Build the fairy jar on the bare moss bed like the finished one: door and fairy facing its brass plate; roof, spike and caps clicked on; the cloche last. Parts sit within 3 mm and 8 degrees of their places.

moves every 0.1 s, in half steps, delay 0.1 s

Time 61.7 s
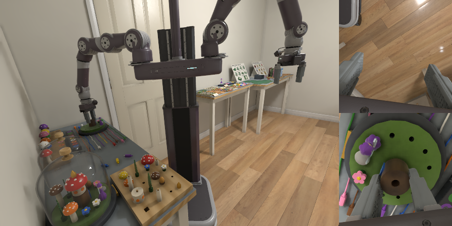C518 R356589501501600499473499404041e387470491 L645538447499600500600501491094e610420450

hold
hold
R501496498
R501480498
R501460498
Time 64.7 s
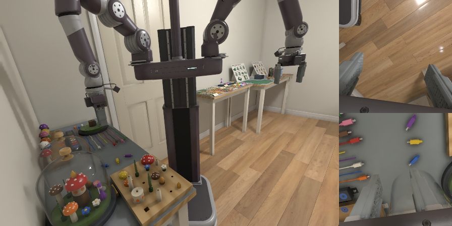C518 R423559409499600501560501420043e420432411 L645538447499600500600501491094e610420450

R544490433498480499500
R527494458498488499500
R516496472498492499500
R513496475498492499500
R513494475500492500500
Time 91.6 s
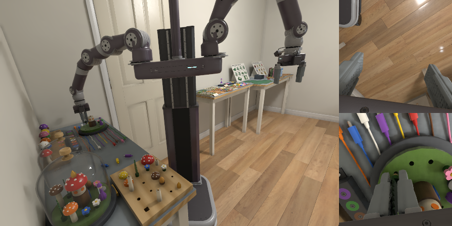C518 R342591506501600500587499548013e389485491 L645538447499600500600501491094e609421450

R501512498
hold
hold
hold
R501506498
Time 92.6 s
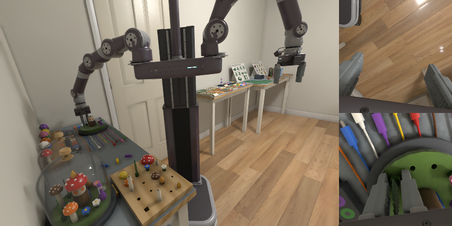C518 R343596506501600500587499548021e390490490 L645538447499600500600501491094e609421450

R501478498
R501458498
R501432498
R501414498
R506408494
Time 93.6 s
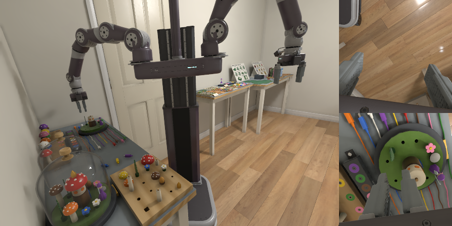C518 R347569501500600501588500547021e389457488 L645538447500600500600501491094e609421450

R569490408499506497500
R572492406499506497500
R571494405500506500500
R571494405500506500500
R571494405498506499500
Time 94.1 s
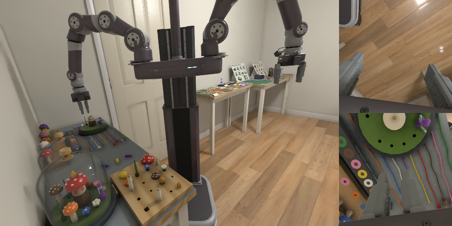C518 R364566479500600501590500543021e391444475 L645538447500600500600500491094e609421450

R571494405498506499500
R572496406498506499500
R572496406498506499500
R571494405499506497500
R571494405501504498500e546492415 Le502500501
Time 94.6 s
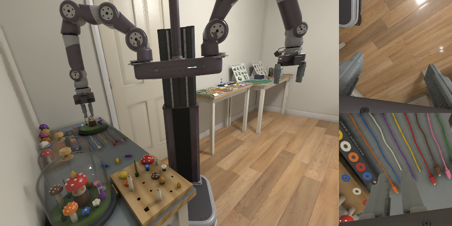C518 R383565454500600500593500537021e395438456 L645538447500600500600501491094e609421450

R568494405500506500500
R569492408501506498500
R565490406501506498500
R566492404498506499500
R564492403498506499500
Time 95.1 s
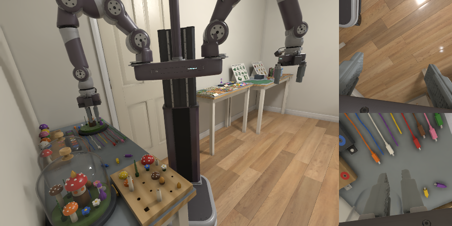C518 R403563430500600501595500532021e407436433 L645538447499600500600501491094e609421450

R566492404498506499500
R567492403498504499500
R566492400499506497500
R568492401499506497500
R567492403498506499500
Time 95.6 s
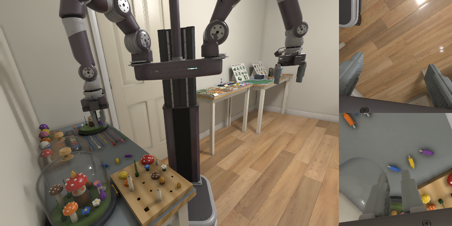C518 R422562406499600501596500527021e425435411 L645538447499600500600501491094e609421450

R565492402497506498500
R568492401499506497500
R566490400501504498500e593528535 Le503498499
R566494397502504501500
R572506403502506504500
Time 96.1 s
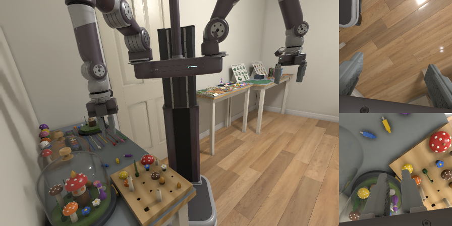C518 R440561382502600500597498523021e441435396 L645538447500600500600500491094e610420450

R576522403501508505500
R563550421499506502500
R549566434498504499500
R535568449
R524560463498502496500
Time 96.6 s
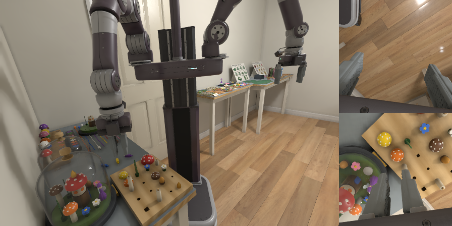C518 R457570361499600501598501518021e458452394 L645538447499600500600501491094e610421450

R517548480497502498500
R509536489
R505522496
hold
hold
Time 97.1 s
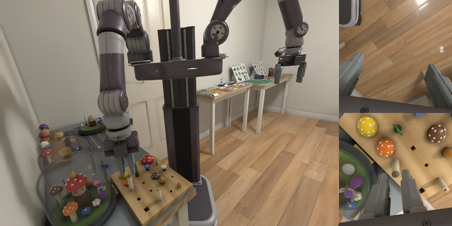C518 R461582355500600501599500516021e461464390 L645538447499600500600501491094e610421450

hold
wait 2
R496498502
R495498504
hold
hold
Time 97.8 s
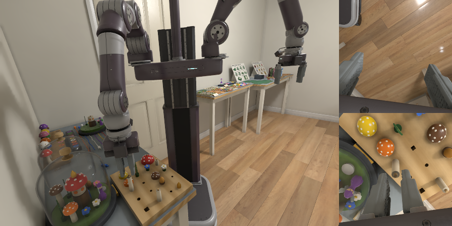C518 R461582355500600500599500517021e460464390 L645538447499600500600501491094e610421450

hold
R499512502
R501528503
R499536502501500498500
R499536502
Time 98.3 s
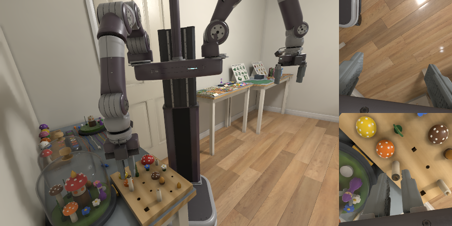C518 R461585355500600500599500516021e460467390 L645538447499600500600501491094e610421450

R499530502
R499520502
hold
hold
R496498502500500500493
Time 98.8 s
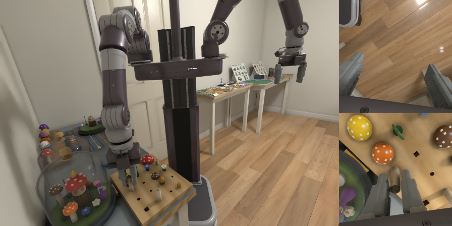C518 R461592355500600501599499517021e460473389 L645538447499600500600501491094e610421450

hold
R499500502500500500495
hold
hold
hold
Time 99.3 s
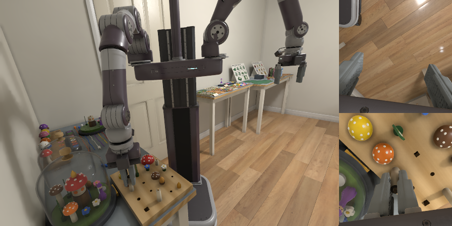C518 R461591355500600501599500517013e460473389 L645538447499600500600501491094e610421450

R499478502500500500496
R499456502
R498428503
R497410505
R491396511
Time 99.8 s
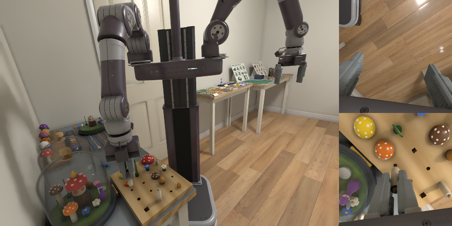C518 R461583355500600501599500517013e460465390 L645538447499600500600501491094e610421450

R485390517
R476392528
R469400537
R461422549
R453446560
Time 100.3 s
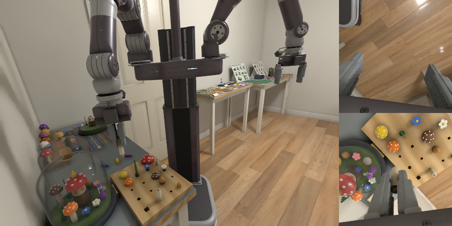C518 R457556360500600500599500517013e458440398 L645538447499600500600501491094e610421450

R440472574
R431490585
R427502592
R424504592
R424506592
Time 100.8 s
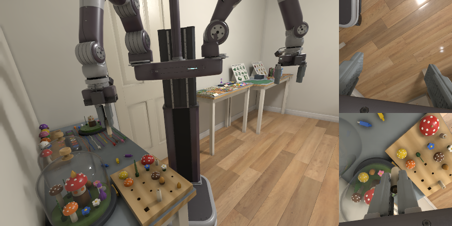C518 R441548379501600501599499517013e448429410 L645538447499600500600501491094e610421450

R424506592501502503500
R426506593
R426504593
R424504592
R424506592
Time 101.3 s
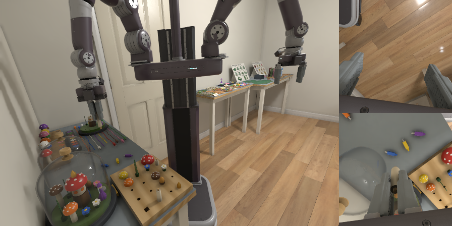C518 R422550403500600500599500516013e433426421 L645538447499600500600501491094e610421450

R426506593
R424506592
R424506592
R426506593
R425504595
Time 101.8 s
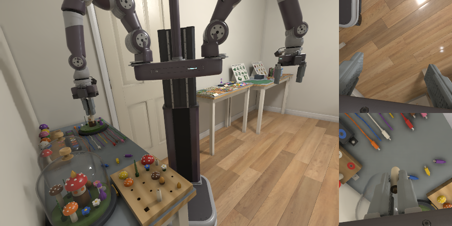C518 R402551426500600500599500516013e418427437 L645538447499600500600501491094e610421450

R424504592
R424506592
R426506593
R426506593
R426504593
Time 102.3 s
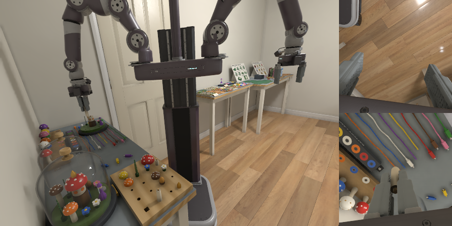C518 R382553450500600500599500516013e406430455 L645538447499600500600501491094e610421450

R426504593
R426504593
R424506592
R425506591
R428504590503502502500
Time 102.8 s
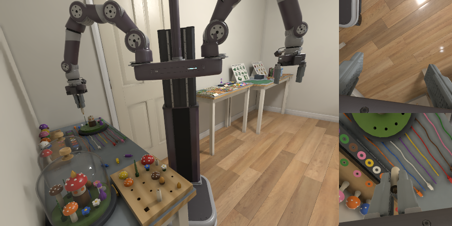C518 R362554474500600500599500516013e399437471 L645538447499600500600501491094e610421450

R429506588
R437510579
R446518568
R461538549
R475558530
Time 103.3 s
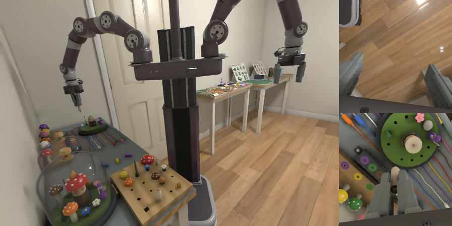C518 R345557495500600501599500515013e393450483 L645538447499600500600501491094e610421450

R487570513
R494574506
R499572502
R500566500
R500554500
